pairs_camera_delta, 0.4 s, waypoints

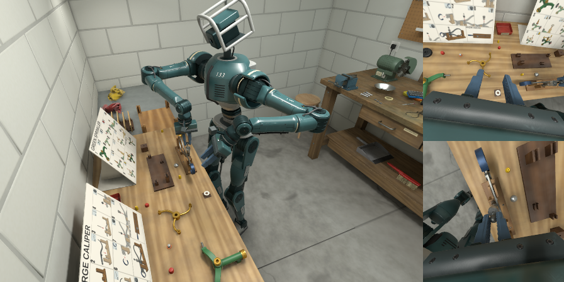R -127 8 1243, 3 81 58, -97 16 -18, 14. L -28 77 943, -67 64 37, -10 -58 81, 41. Base. Camera 896, -2 -81 -58

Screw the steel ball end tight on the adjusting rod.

R: position x=+0 y=-1 z=-1 rotation rx=+1.4 ry=+39.7 rz=+28.5 grip=-6 | L: position x=+0 y=+0 z=+0 | base forward=+0 left=+0 turn_left=+0.0
